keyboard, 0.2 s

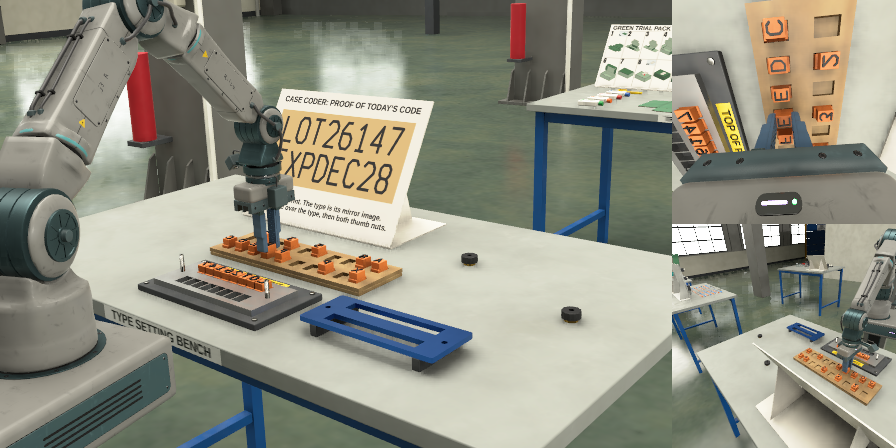R -149 494 1500, 1 100 0, 66 -1 75, 21. Base. Camera 535, -1 29 96, 100 5 0

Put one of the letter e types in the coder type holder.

> a1 r25 s8 x21
